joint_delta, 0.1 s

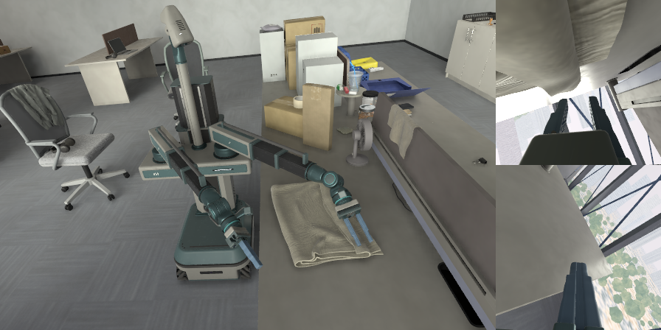R joints -33 158 155 6 -17 129, 830 356 102, 78 55 -30, 58 -45 67, 0. L joints 45 130 130 43 -37 114, 719 707 68, 85 28 -44, -18 95 25, 29. Torso joints 435. Camera 1442 432 848, -84 -9 -53, -5 99 -10

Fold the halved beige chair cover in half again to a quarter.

R500500500500500500501 L477494494411547510503
